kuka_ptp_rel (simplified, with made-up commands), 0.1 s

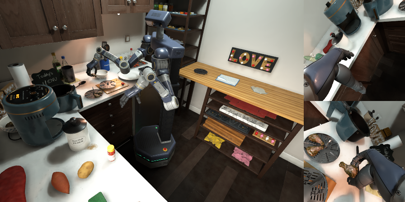R joints -27 67 69 79 -25 -90 -78, 616 -219 147, 11 -8 -99, 80 59 4, 37, tips 14 17 124, 24 68 125, 6 71 125, -10 43 56, -22 42 51. L joints 97 47 -46 121 65 -105 -6, 332 414 210, 0 0 -100, -100 0 0, 96, tips 15 12 123, 21 -106 124, 4 -106 125, -13 -107 122, -28 -104 102. Torso joints 679. Base. Camera 439 1274 818, -23 -79 -56, -97 25 5

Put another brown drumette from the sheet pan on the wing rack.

R: PTP_REL {A1 0.44, A2 1.13, A3 -0.74, A4 -5.12, A5 0.66, A6 0.08, A7 -2.06}
R: GRIP(22.4)
R: SET_thumb({thumb_x 1.6, thumb_y -0.5, thumb_z 0.2})
R: SET_middle({middle_x -0.7, middle_y -1.1, middle_z -1.0})
L: PTP_REL {A1 0.07, A2 -0.16, A3 -0.10, A4 0.02, A5 -0.12, A6 0.06, A7 -0.12}
